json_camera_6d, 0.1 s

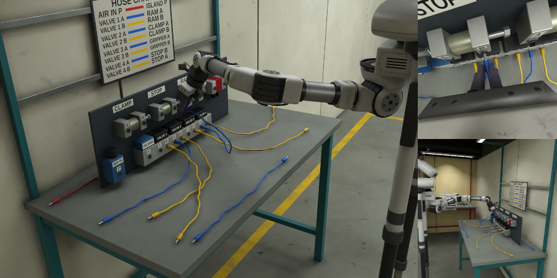R -99 -122 1672, -37 69 62, 57 -36 74, 12. Base. Camera 769, -4 -91 -41
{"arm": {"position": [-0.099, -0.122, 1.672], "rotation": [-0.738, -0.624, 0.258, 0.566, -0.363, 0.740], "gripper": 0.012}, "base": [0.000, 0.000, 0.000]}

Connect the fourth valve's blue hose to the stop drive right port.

{"arm": {"position": [-0.104, -0.123, 1.675], "rotation": [-0.737, -0.624, 0.259, 0.567, -0.363, 0.740], "gripper": 0.000}, "base": [0.000, 0.000, 0.000]}
